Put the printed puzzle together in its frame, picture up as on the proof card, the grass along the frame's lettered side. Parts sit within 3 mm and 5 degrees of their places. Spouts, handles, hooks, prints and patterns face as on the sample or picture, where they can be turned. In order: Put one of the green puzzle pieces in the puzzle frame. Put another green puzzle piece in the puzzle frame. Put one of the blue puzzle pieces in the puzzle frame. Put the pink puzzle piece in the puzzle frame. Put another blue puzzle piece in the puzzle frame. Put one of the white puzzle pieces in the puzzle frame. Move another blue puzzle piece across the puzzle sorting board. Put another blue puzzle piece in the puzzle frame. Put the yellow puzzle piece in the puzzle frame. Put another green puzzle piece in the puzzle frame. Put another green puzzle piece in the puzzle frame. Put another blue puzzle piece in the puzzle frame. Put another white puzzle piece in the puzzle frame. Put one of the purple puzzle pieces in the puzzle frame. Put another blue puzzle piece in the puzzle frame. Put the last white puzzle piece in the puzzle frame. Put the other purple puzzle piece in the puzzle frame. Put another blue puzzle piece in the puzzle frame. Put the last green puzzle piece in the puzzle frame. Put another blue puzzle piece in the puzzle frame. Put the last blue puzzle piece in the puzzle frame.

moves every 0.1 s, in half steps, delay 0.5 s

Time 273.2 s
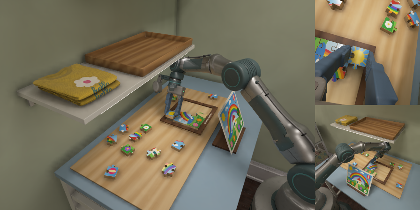C532 R513660482475588459415500553044e578581430

hold
R503498498
hold
R503498501
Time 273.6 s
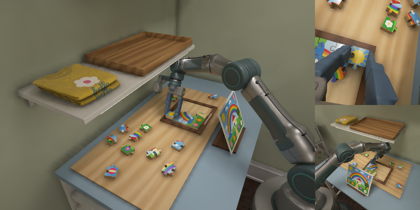C532 R512661481475588459415500553044e578581430

R498498501
R497498499
hold
R499496494
R500496493
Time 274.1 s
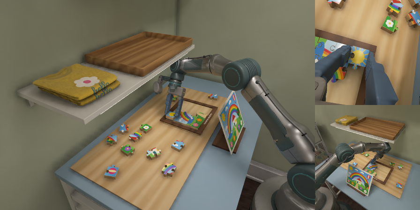C532 R513661482475588459415500553044e578581430

R503496493
R505498497
R504498500
R501498502
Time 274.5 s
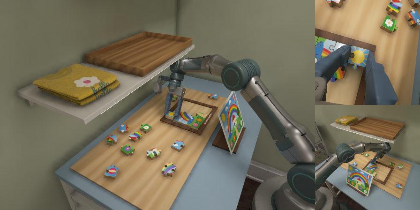C532 R512661482475588459415500553044e578581430

R500500500
R499500498
R500502496
R500502496
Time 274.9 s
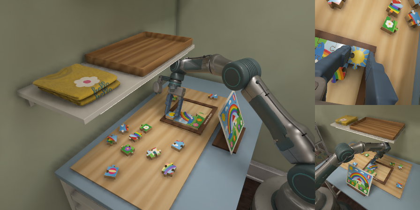C532 R513661481475588459415500553044e578580430

R500502496
hold
hold
hold
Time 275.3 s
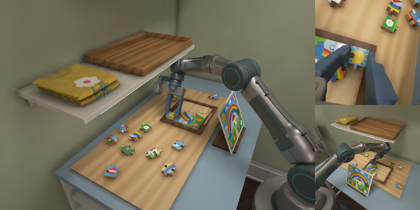C532 R513662482475588459415500553044e578581430

R501496497502500499513
hold
hold
hold
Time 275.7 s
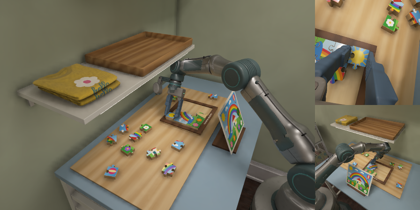C532 R512662481475588459415500553044e578581430

hold
hold
R501492497
R499478498498500501500
R506470487500494507500
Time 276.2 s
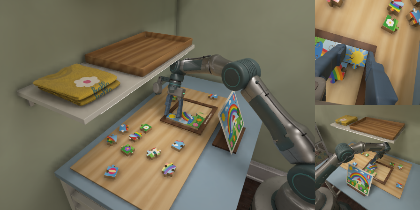C532 R512662481475588460415500553057e578581429

R520472464502484515500
R528476442509468523500
R525476431516452530500
R515480429523440536500
R508482432528434538500
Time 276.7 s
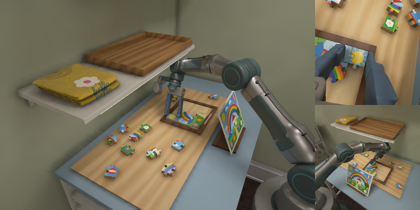C532 R512660481474588459415500552057e578579429

R500484438532430537500
R495486444536428536500
R489488447538426535500
R485490450539424534500
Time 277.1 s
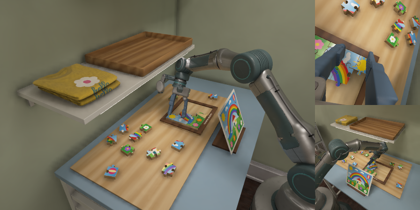C532 R517655470470586459406480527057e584565419

R482492454540424531500
R478494456541426528500
R475492459543424528500
R472494461543424525500
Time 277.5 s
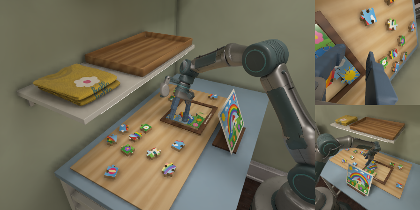C532 R516653456466587464419454465057e587556409

R470498464544424523500
R468498467545424521500
R467500470545422517500
R462500472545422514500
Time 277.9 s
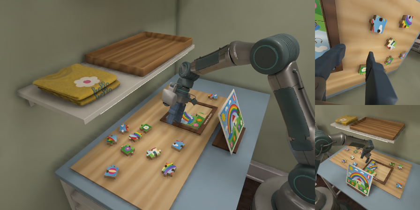C532 R511652447465589472461459418057e588550400

R461502473545422512500
R460502475545420510500
R460502477546420508500
R459504479545420504500
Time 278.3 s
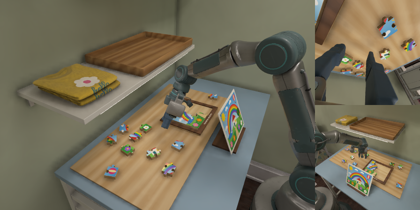C532 R504652441464592481517487402057e587548394

R458506479544422500500
R455506480544420497500
R456506481542420496500
R455506482542420494500
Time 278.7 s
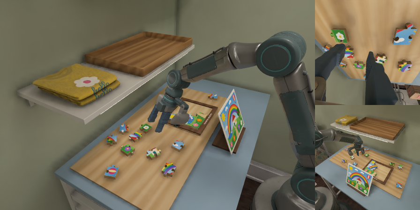C532 R496653436466594492568518429057e584548389

R457510482541420490500
R454510484540420488500
R454512485539420486500
R454514486535422484500
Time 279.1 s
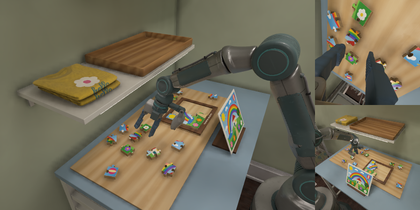C532 R486654432469595503594531486057e578549385

R462514490529436483500
R472512497519458487500
R486508501510478493500
R496502501503492497500
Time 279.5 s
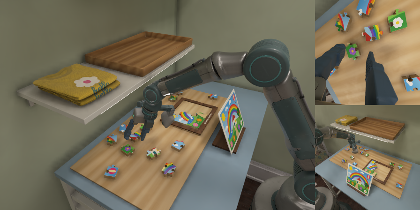C532 R478657429473595512589520540057e570553383

hold
hold
hold
hold
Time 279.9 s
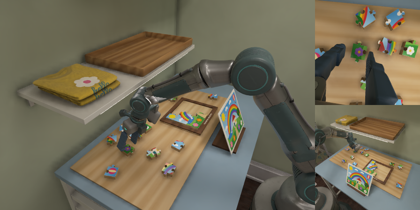C532 R470660427478596519566500575057e564557382

hold
R503496503
hold
R504498502
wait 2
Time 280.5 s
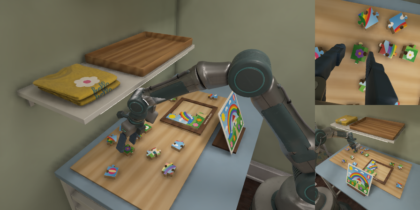C532 R470660427478596519565500576057e563557382

R503506500
R503516500
R503524500
R503524500
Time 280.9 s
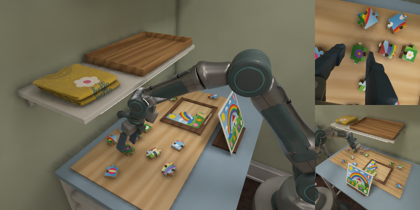C532 R470661428478596519565500576057e563557382

R503520500
R502512499
hold
hold
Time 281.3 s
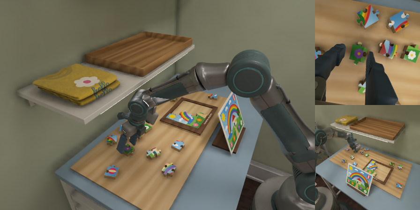C532 R470664428478596519565500576057e562558382

R503498500
R503498500
R503498500500500500460
R503496500500500500460
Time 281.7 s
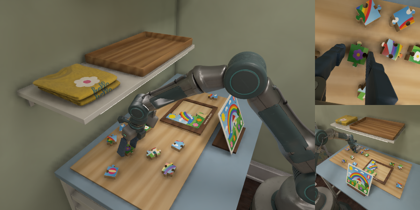C532 R470667428478596519565500576057e561560383

R503496500500500500460
R503496500500500500490
R503494500500500500490
R502488499500500500490
R502478499
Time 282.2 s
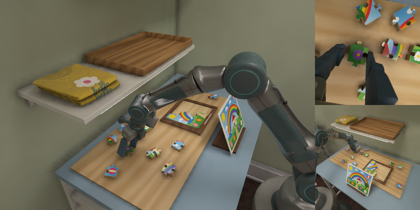C532 R470667428478596519565500576046e561560383

R502466499
R504460502500502503500
R518468511495518507500
R532480522491538511500
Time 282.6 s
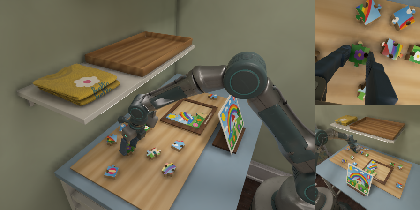C532 R470667428478596519565499576044e561559383

R547486535484560515500
R555486540478572516500
R560486544475578517500
R561488544474580514500
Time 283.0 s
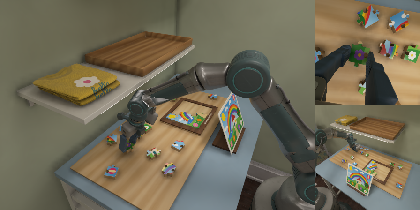C532 R471660428477595520569502572044e564557382

R563488543471580513500
R561490542471580511500
R561490544472582509500
R561490544473582509500
